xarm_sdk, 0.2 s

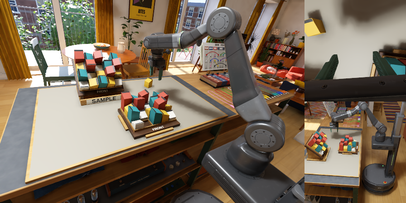R 681 124 168, 5 -13 -99, -98 -22 -2, 72. Base. Camera -74 625 515, 71 -48 -51, -48 -87 14
arm.set_servo_cartesian([681.1, 124.2, 167.6, -178.9, -7.9, -77.4])
arm.set_gripper_position(554)
base.move(0.0, 0.0, 0.0)

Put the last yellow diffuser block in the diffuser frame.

arm.set_servo_cartesian([729.9, 111.5, 157.5, -178.7, -10.1, -74.4])
base.move(0.0, -0.1, 0.0)
